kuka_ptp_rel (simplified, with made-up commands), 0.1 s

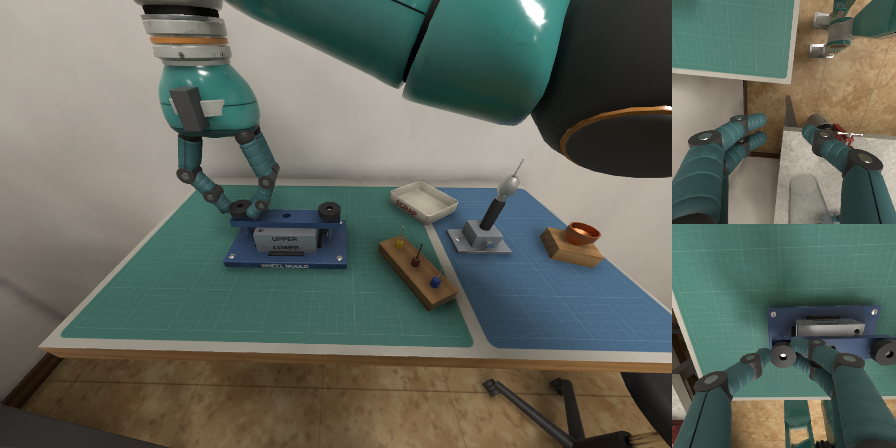R joints 73 -3 -43 68 46 -108 156, 433 123 74, -2 1 -100, 0 -100 -1, 21, tips 0 -22 146, 12 15 146, -12 17 147. L joints 105 102 -109 137 -89 67 -126, 296 338 131, 0 0 -100, -100 -2 0, 38, tips 0 28 145, 12 -27 147, -12 -27 147. Torso joints 477. Base. Head 0 40. Camera 193 0 239, 76 0 -64, 0 -100 0

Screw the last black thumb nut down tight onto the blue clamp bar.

R: PTP_REL {A1 0.68, A2 0.49, A3 -1.03, A4 -0.13, A5 1.37, A6 0.51, A7 -7.02}
R: GRIP(25.4)
R: SET_thumb({thumb_x 0.0, thumb_y -1.9, thumb_z -0.2})
R: SET_index({index_x 0.0, index_y 1.7, index_z 0.1})
R: SET_middle({middle_x 0.0, middle_y 1.6, middle_z 0.0})
